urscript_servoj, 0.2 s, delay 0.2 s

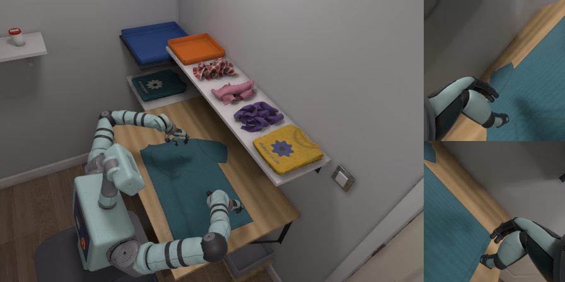R joints 132 62 -117 110 -127 61 -108, 599 -155 104, 0 0 -100, 100 -6 0, 36, tips 13 15 104, 18 63 105, 3 63 105. L joints 66 89 -36 116 97 -83 69, 556 316 143, 0 0 -100, -100 5 0, 36, tips 13 -15 105, 18 -63 105, 3 -64 105. Torso joints 127. Base. Camera 88 -704 1330, 38 58 -72, 87 -48 7
servoj([2.3022, 1.0822, -2.0482, 1.9116, -2.2103, 1.0662, -1.8930]) # right
rq_move(142) # right
set_thumb([0.013, 0.015, 0.104]) # right
set_index([0.018, 0.063, 0.105]) # right
set_middle([0.003, 0.063, 0.105]) # right
servoj([1.1550, 1.5616, -0.6251, 2.0208, 1.6924, -1.4533, 1.2023]) # left
rq_move(142) # left
set_thumb([0.013, -0.015, 0.105]) # left
set_index([0.018, -0.063, 0.105]) # left
set_middle([0.003, -0.064, 0.105]) # left
set_torso([0.127])
set_base([0.000, 0.000, 0.0000])

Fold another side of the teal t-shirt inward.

servoj([2.2659, 1.1205, -1.9633, 1.9346, -2.2534, 1.1388, -1.9318]) # right
set_index([0.018, 0.064, 0.105]) # right
set_middle([0.003, 0.064, 0.105]) # right
servoj([1.1686, 1.5832, -0.6186, 2.0373, 1.7016, -1.4527, 1.2098]) # left
set_index([0.018, -0.064, 0.105]) # left
set_torso([0.110])
set_base([0.000, 0.000, 0.0001])
